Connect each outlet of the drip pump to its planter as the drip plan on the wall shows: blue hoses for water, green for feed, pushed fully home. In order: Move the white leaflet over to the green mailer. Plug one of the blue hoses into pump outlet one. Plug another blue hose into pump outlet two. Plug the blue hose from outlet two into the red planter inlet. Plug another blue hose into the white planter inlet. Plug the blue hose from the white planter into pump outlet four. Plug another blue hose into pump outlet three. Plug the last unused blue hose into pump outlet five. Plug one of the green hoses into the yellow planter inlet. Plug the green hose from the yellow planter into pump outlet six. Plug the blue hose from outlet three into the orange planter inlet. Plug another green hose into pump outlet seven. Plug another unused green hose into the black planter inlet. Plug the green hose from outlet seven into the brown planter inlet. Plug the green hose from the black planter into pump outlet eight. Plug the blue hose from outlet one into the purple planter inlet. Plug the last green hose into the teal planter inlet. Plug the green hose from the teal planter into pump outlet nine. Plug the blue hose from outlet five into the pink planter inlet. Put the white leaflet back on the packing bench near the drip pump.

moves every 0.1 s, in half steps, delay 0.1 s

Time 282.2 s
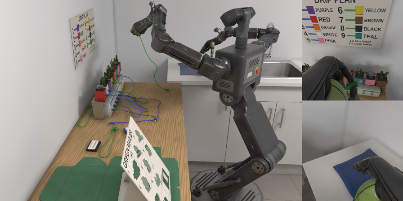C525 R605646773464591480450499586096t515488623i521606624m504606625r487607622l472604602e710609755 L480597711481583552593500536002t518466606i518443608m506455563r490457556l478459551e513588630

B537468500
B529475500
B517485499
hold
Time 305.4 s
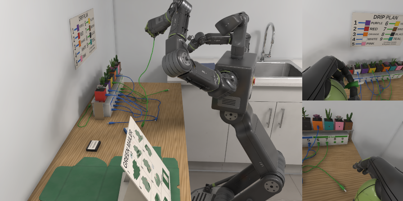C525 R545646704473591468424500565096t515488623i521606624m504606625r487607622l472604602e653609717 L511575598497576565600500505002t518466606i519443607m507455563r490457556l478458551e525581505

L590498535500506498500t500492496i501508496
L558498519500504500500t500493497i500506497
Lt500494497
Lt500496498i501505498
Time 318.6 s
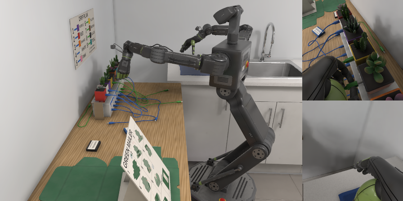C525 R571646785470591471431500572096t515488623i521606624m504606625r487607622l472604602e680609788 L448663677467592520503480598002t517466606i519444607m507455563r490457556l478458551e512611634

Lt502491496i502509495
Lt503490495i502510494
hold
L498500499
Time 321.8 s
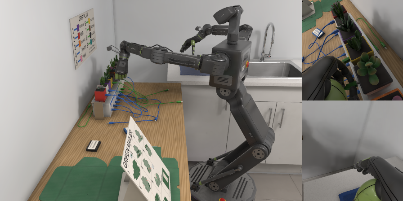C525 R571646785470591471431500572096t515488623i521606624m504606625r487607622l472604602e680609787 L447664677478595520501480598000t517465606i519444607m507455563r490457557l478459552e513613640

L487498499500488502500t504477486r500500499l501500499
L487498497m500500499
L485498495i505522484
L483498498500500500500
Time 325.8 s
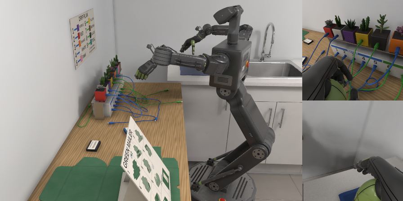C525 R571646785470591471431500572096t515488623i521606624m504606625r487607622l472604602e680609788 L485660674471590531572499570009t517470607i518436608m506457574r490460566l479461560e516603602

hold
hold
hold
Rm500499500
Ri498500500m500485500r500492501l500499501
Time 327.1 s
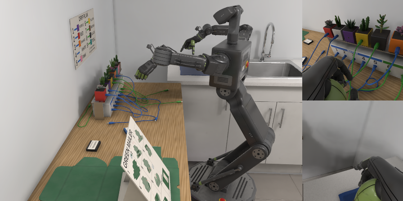C525 R571646785470591471431500572072t515488623i515605624m506543575r490540567l478538562e680609788 L484660674471590531571499570009t517470607i518436608m506457574r490460566l479461560e516603602

R501496494496502501500
R497494486489504505500
R493492479479506507500e502500500
R491490471469510509500e504500499
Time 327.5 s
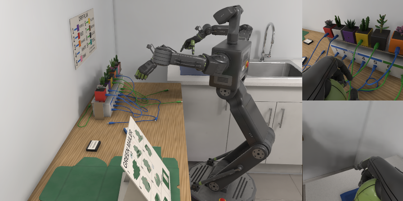C525 R570646783467588467432503573072t515488623i515606624m506543575r490540567l478539560e680609787 L484660674471591531571499570009t517470607i518436608m506457574r490460566l479461560e516604602

R490484465460512513500e503502497
R487478460452516515500e506506499
R484472458442520515500e504506499
R482464457434522515500e504504499
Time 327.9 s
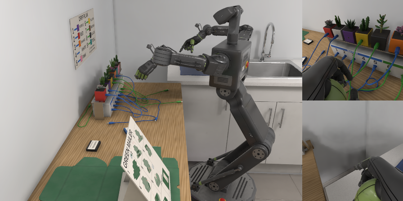C525 R567642775454570445439521577072t515488623i515606624m506543575r490540567l478539560e681610787 L484660674470590531571499570009t517470607i518436608m506457574r490460566l479461560e516603602

R482456459426524515500e506508499
R481446463415526516500e504512499
R481438470407528513500e506514501
R481434482400530511500e506514501
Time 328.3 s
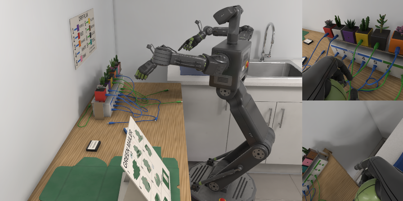C525 R561630766436524427449557564072t515488623i515606624m506543575r490540567l478539560e682612787 L484660674471591531571499570009t517470607i518436608m506457574r490460566l479461560e516604602

R482432494393532508500e506514501
R483432508384532506500e504518501
R487436524378532504500
R490446537373530501500
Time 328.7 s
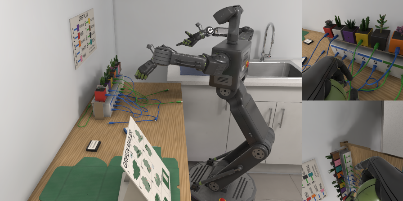C525 R557613767419465452455588512072t515488623i515606624m506543575r490540567l478539560e683614787 L484660674471591531571499570009t517470607i518436608m506457574r490460566l479461560e516604602

R490456547369530500500
R493472557364528499500
R496492563360526498500
R498510564360526498500
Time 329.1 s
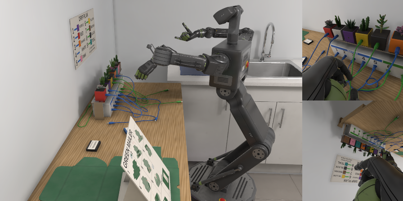C525 R555605782416450520449563441072t515488623i515606624m506543575r490540567l478539560e683617787 L484660674471590531571499570009t517470607i518436608m506457574r490460566l479461560e516604602

R501528557359526496500
R503542549359524496500
R505556540362524497500
R506564527366526496500
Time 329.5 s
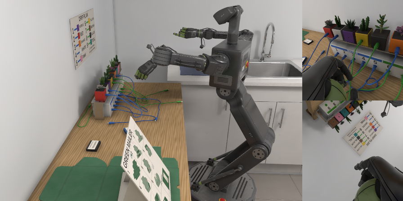C525 R555615796425503566435485426072t515488623i515606624m506543575r490540567l478539560e682620787 L484660674471590531571499570009t517470607i518436608m506457574r490460566l479461560e516604602

R508560519374530496500
R514550515388534495500
R517540510400534494500
R518536500410534492500
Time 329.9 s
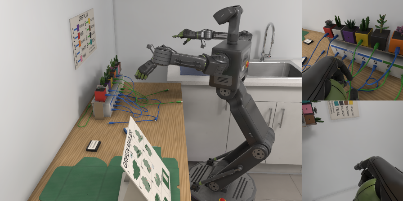C525 R558630801441561552422440481072t515488623i515606624m506543575r490540567l478539560e681622788 L484660674471591531571499570009t517470607i518436608m506457574r490460566l479461560e516604602

R520536489416532491500e489510505
R520534481422530489500e491502504 Le502498500
R521530475429528488500e491502504
R521526468435524484500e489506507
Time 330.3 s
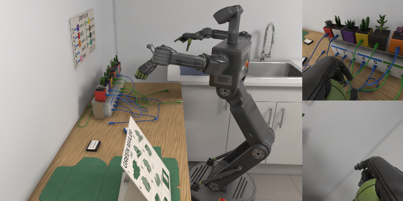C525 R563639798454587518421450535072t515488623i515606624m506543575r490540567l478539560e679623789 L484660674471590531571499570009t517470607i518436608m506457574r490460566l479461560e516603602

R521526466443520484500e489504507
R521520466451520485500e491502504 Le502500500
R519516469458516485500e491500504
R518508471466512487500
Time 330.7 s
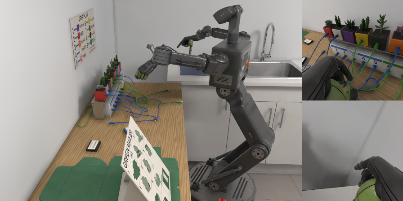C525 R567645789464592487426480564072t515488623i515606624m506543575r490540567l478539560e677623790 L484660674471590531571499570009t517470607i518436608m506457574r490460566l479461560e516603602

R515506474473510488500
R512504479479508490500
R507498488488506494500
R505496495495504497500
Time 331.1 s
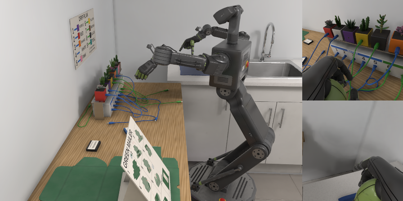C525 R570647784469591471430499571072t515488623i515606624m506543575r490540567l478539560e676623790 L484660674470590531571499570009t517470607i518436608m506457574r490460566l479461560e516603602

hold
hold
hold
B500500503
B500502511
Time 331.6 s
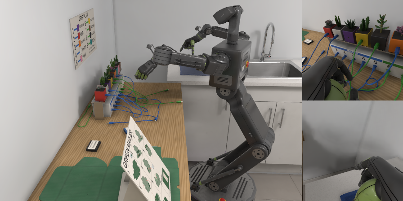C525 R571646784470591471431500572072t515488623i515606624m506543575r490540567l478539560e676624791 L484660674470591531571499570009t517470607i518436608m506457574r490460566l479461560e516603602

B500503524
B500505537
B499507548
B499508557
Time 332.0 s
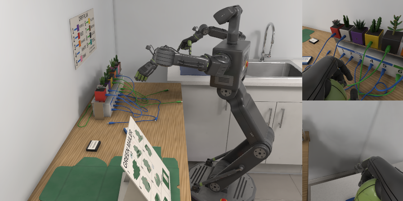C525 R560646778472591468425500566072t515488623i515606624m506543575r490540567l478539560e661624793 L484660661468591528565500576009t517470607i518436608m506457574r490460566l479461560e522603589

B499509565
B499509571
B499510574
B499510576
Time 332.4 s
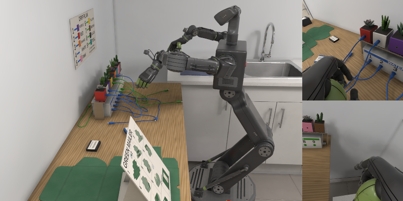C525 R537646758479591463413500549072t515488623i515606624m506543575r490540567l478539560e633623794 L486660628463591521548499587009t517470607i518436608m506457574r490460566l479461560e539603565

B499510575
B499510572
B499509567
B499508560
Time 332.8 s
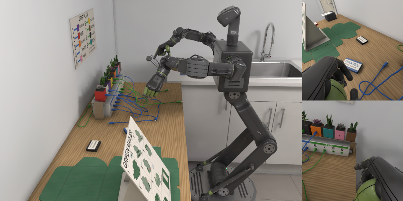C525 R517646732488591460404500529072t515488623i515606624m506543575r490540567l478539560e603623788 L496660594459590512528499596009t517470607i518436608m506457574r490460566l479461560e561603544

B500507551
B500506540
B500504528
B500502516
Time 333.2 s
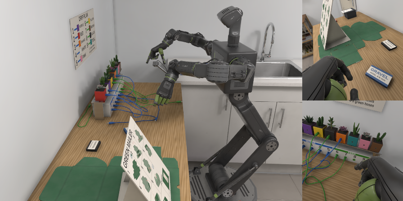C525 R507646713494591458401500515072t515488623i515606624m506543575r490540567l478539560e586624782 L506660573458590507514499599009t517470607i518436608m506457574r490460566l479461560e576603535

hold
hold
hold
hold
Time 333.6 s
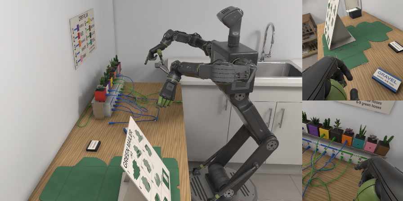C525 R506646711494591458401500513072t515488623i515606624m506543575r490540567l478539560e585624781 L508660571458590506512499599009t517470607i518436608m506457574r490460566l479461560e577603534

hold
R508516498500480500500t500504501i500496501 L521468501500520500500
R514534497500460500500t500512502i500489502 L538436506500538500500
R518538498500452500500t500512501i500487501 L548422505500546502500
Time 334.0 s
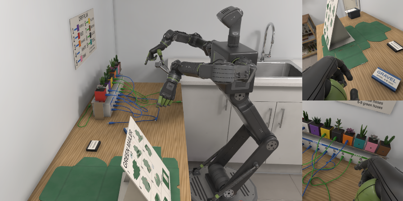C525 R507649711499591458400501503068t515490624i515603625m506543575r490540567l478539560e588623782 L510655572459591510522500598009t517470607i518436608m506457574r490460566l479461560e583601530

R518536500500452502500t500512498i500487495 L546424506500546500500
R516538498500452502500t500509494i500489490 L543426507500546500500
R514540497500452500500t500511487i501488483 L541426507500546500500e574500475
R514542497500452500500t501511484i501489487 L543426507500546500500
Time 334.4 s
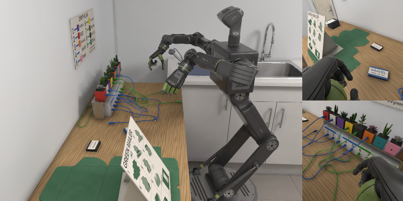C525 R511658711514591460406500467042t515507621i516584618m506543575r490540567l478539560e588623782 L520639574464590523554500584009t517470607i518436608m506457574r490460566l479461560e600601523

R514540499500452500500t501511488i501490493 L543426509500546500500
R516538498500452502500t501512494i501490499 L543426509500546500500
R518540496500452502500t501510498i501489500 L543426509500546500500
R518540496502452500500t501510500i501495500 L543426507500546498500
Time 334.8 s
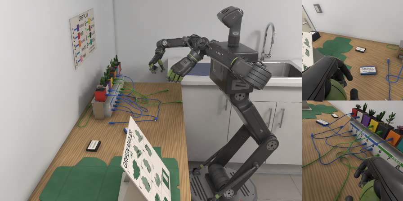C525 R515667710528590468423500436020t517521607i517570608m506543575r490540567l478539560e583628781 L529623576474590534579500561009t517470607i518436608m506457574r490460566l479461560e612604520

R516540496502452500500t500503500i500498499r500500499 L541430507500544500500
R516540496500452500500t500504498i502492496m500500498r500501498l501500498 L526456504500528500500
R516540496500454502500t500499499i500498500m500501500r500501500l501500500
R516540496502454501500t500502500
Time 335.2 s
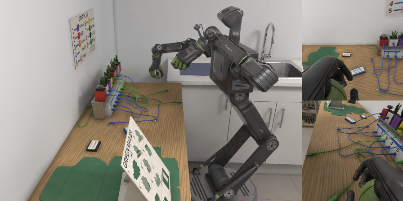C525 R519676710538590480451501413009t517528606i519562606m506543574r490540565l479539559e575635777 L536612577483591539592500540009t517470607i518436608m506457574r490460566l479461560e615604520

R518540496502452500500t500505499i500497500m500500499r500500499l500501500
R518540496500452500500t501513495i502488494m500500497r500500497l500500498e461524474 L502498500
R518536496500456500500t500500501i499502500m500500501r500499500l500500501
R512520497500472500500t500496502m500500502l500499501
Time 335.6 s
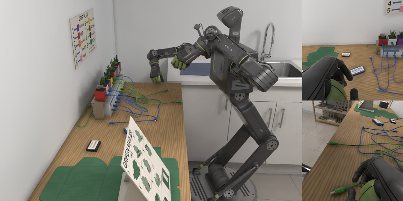C525 R522686710543590494485501401000t518536603i519555604m506544572r490541564l479539558e567641771 L536612577484591539592500540009t517470607i518436608m506457574r490460566l479461560e614604520

Rr500500502l500500501
hold
hold
hold
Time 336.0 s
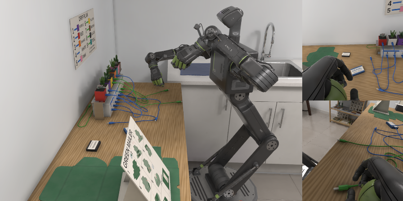C525 R523687710543590498493501400009t517530606i518564607m506544574r490540566l478539559e566642771 L536612577483591539592500540009t517470607i518436608m506457574r490460566l479461560e615604520

hold
R500500500
R500500502
hold
hold
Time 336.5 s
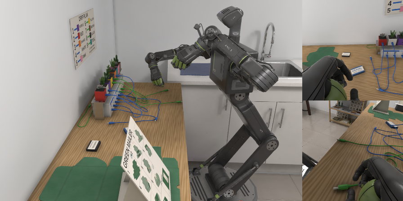C525 R523688710543590498493501400009t517530606i518564607m506544574r490540566l478539559e566642770 L536612577483591539592500540009t517470607i518436608m506457574r490460566l479461560e615604520

R502498500
hold
R512508497502498501500t500498500i500501500
R529528491502496501500
R533536490500496500500
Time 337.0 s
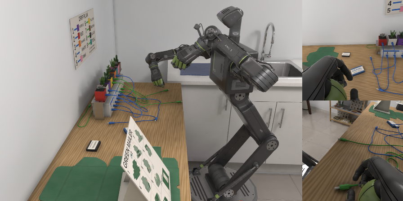C525 R526691709543590499494502400011t517529606i518565607m506544574r490540566l478539559e567643771 L536612577483591539592500540009t517470607i518436608m506457574r490460566l479461560e615604520

R521532495
R508526498
R502526500
R502520500
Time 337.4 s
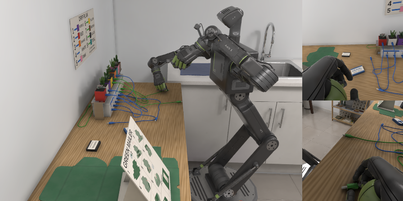C525 R528697708543590500495502400011t517528606i518565607m506544574r490540566l478539559e568645771 L536612577483591539592500540009t517470607i518436608m506457574r490460566l479461560e614604520

hold
hold
Ri499501501
hold
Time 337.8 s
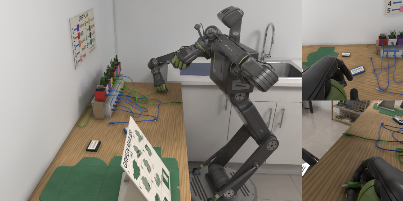C525 R528698708543590499495502400011t518528606i518565607m506544574r490540566l478539559e568645771 L536612577483591539592500540009t517470607i518436608m506457574r490460566l479461560e614604520

Rt499504501i500496501
hold
hold
Rt499503500i500495500
